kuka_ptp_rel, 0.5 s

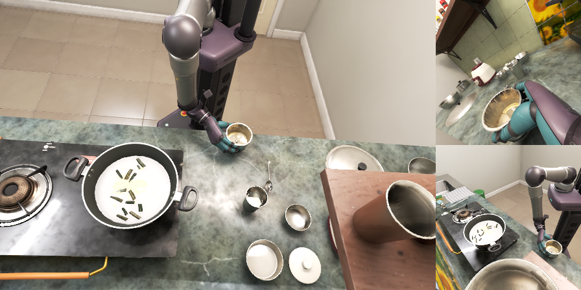R joints -40 76 2 118 -54 -80 65, 186 395 903, -67 65 -34, 70 72 0, 85, tips 17 -6 125, 20 95 126, 4 93 126, -13 92 121, -28 90 109. Torso joints 799. Camera 705 640 1724, -45 -28 -85, -70 70 14

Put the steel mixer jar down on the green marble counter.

PTP_REL {A1 0.12, A2 1.20, A3 0.14, A4 -0.95, A5 -0.05, A6 0.01, A7 -0.30}
GRIP(70.2)
